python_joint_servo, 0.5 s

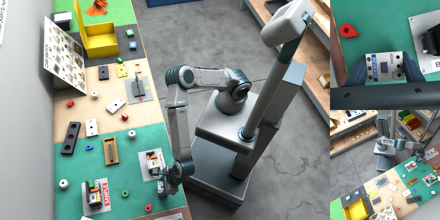R joints -47 55 55 100 99 -60 109, 189 570 52, 34 20 -92, 50 -86 0, 52. Torso joints 534. Base. Camera -8 943 1263, 25 -52 -82, -90 -44 0
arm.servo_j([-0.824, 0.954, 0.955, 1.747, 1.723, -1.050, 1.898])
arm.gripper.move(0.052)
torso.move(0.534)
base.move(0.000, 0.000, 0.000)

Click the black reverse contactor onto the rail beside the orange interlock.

arm.servo_j([-0.655, 0.832, 1.112, 1.810, 1.810, -1.036, 1.609])
arm.gripper.move(0.042)
